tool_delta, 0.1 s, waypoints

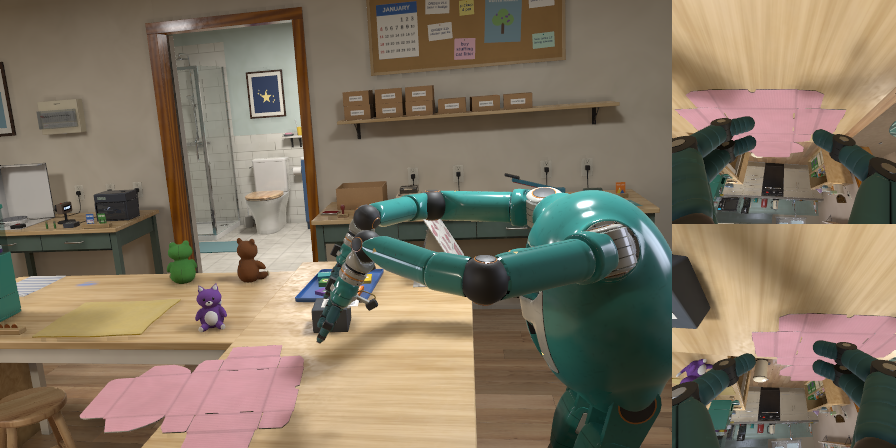R -62 551 1694, -50 86 -4, 6 0 -100, 59, tips 0 -38 137, 12 38 138, -12 38 138. L -75 552 1406, -50 86 7, -13 0 -99, 59, tips 0 39 137, 12 -38 138, -12 -37 138. Base. Camera 732, -2 21 98, 100 8 0

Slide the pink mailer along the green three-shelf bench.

R481502598498493498500t500500500i500500500m500500500 L481495598502486503499t500500500i500500500m500500500 B500499500
